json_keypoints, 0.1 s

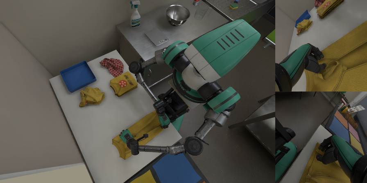R 264 94 845, 1 0 -100, -4 100 0, 21, tips 15 29 125, 21 65 125, 4 65 125, -12 65 122, -27 67 109. L 558 30 846, -2 0 -100, -4 100 1, 21, tips 15 -29 124, 21 -65 125, 4 -65 125, -12 -65 122, -28 -67 109. Base. Camera 619 154 1916, -28 -34 -90, -83 55 5
{"right": {"points": [263.1, 94.7, 964.7, 265.2, 73.7, 844.8, 263.6, 114.7, 844.7], "thumb": [15.3, 28.8, 124.7], "index": [20.8, 64.6, 125.1], "middle": [4.0, 65.0, 125.4], "ring": [-12.4, 65.5, 121.9], "little": [-27.3, 67.3, 109.4]}, "left": {"points": [560.4, 29.6, 966.3, 557.0, 50.8, 846.4, 558.7, 9.4, 846.2], "thumb": [15.1, -28.5, 124.5], "index": [21.3, -64.8, 125.4], "middle": [3.9, -65.2, 124.9], "ring": [-12.5, -65.0, 121.7], "little": [-27.5, -67.1, 109.1]}, "base": [0.0, 0.0, 0.000]}

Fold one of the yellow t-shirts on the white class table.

{"right": {"points": [263.2, 87.6, 969.4, 265.2, 66.3, 849.5, 263.5, 107.6, 849.3], "thumb": [15.3, 28.8, 124.9], "index": [20.8, 64.5, 125.1], "middle": [4.1, 64.9, 125.4], "ring": [-12.4, 65.5, 121.8], "little": [-27.8, 67.5, 108.8]}, "left": {"points": [560.8, 19.7, 969.9, 557.5, 40.9, 850.1, 559.3, -0.7, 849.9], "thumb": [15.0, -28.7, 124.4], "index": [21.3, -64.6, 125.4], "middle": [4.0, -65.6, 124.9], "ring": [-12.7, -65.7, 121.4], "little": [-27.5, -67.1, 109.0]}, "base": [0.1, 0.0, 0.000]}
